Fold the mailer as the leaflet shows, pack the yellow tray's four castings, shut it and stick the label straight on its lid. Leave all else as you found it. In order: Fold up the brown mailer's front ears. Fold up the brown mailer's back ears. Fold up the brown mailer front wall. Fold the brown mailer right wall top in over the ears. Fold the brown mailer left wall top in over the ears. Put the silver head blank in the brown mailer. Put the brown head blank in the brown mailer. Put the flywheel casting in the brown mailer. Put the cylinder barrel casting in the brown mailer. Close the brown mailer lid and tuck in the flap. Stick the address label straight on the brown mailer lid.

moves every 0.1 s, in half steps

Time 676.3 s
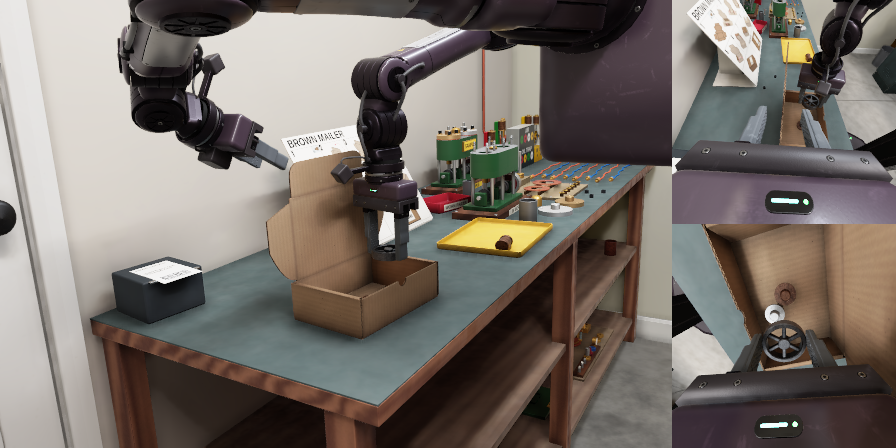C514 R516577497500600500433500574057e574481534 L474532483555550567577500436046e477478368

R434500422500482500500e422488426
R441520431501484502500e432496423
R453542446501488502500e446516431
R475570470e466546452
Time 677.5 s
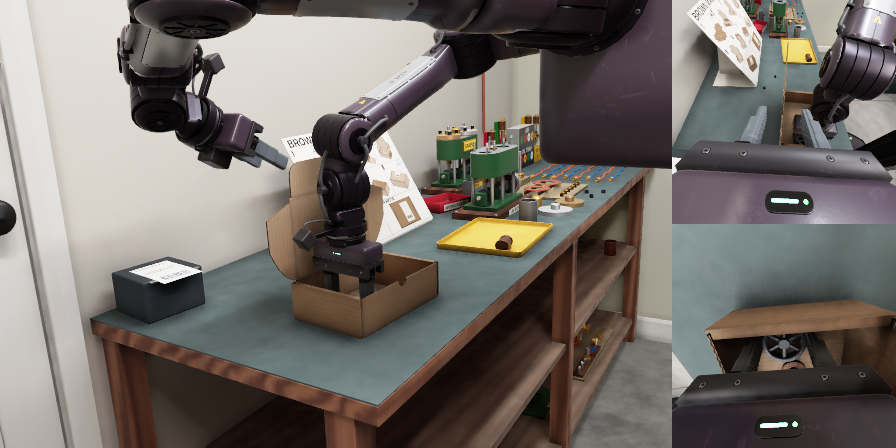C514 R501597480500600500424500565057e557492514 L474532483555550567577500437046e477478368

hold
R504498503
R505498504
hold
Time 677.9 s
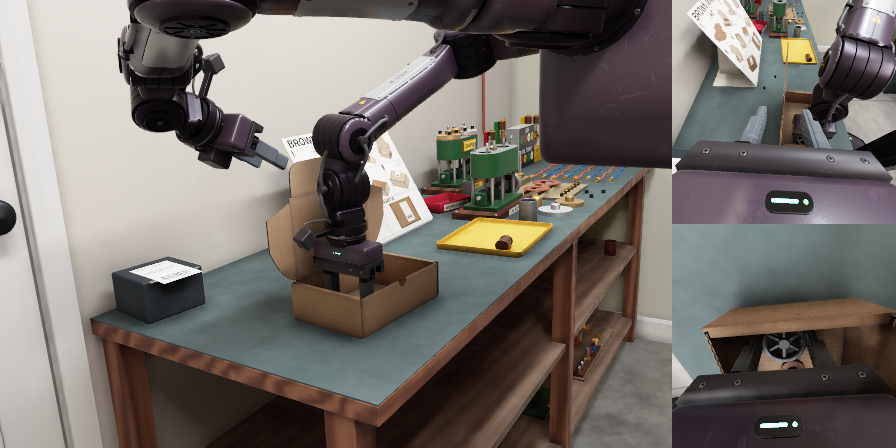C514 R501598481500600500424500565057e557492514 L474532483555550567577500436046e477478368

hold
hold
R504498500500500500518
hold
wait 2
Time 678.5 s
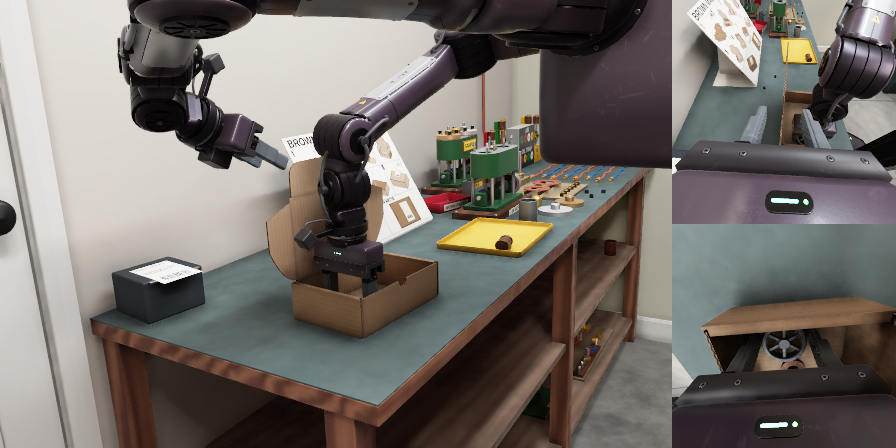C514 R501598481500600500424500565073e557491514 L474532483555550567577500436046e477478368

hold
hold
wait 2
R507452496500500500471
R513408495
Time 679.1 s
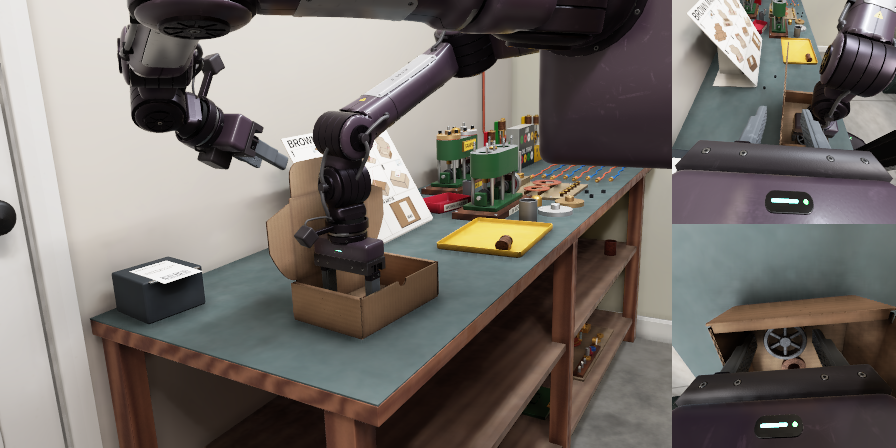C514 R502594481500600500424500565075e558489516 L474532483555550567577500436046e477478368

R524402508500498500500
R538420525500496500500
R553454553500496500500e547462554
R566486574500494500500
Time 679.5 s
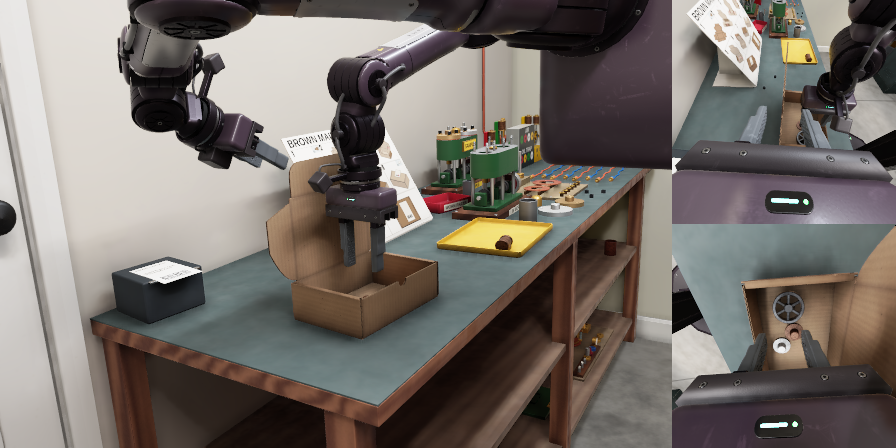C514 R509577487499600500422499563046e566479526 L474532483555550567577500436046e477479368

R571498583499494498500
R572498584499494498500
R571500583500492500500
R570500581500492500500e575488544
